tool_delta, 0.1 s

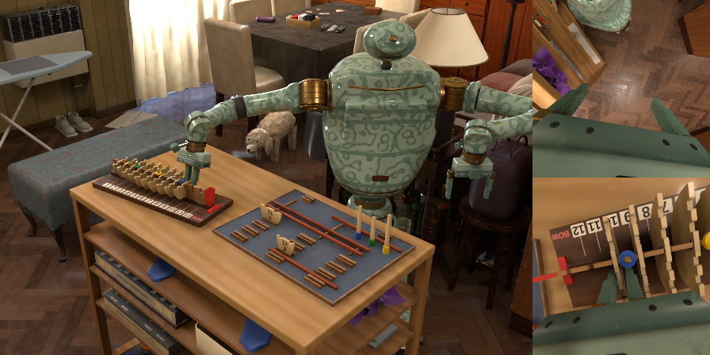R -264 949 1752, -16 96 -24, -83 1 56, 17. L 632 920 1626, 0 100 0, 100 0 0, 110. Base. Camera 1016, 0 47 88, 100 1 0

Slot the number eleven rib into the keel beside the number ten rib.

R504499487 L500500500 B500500500
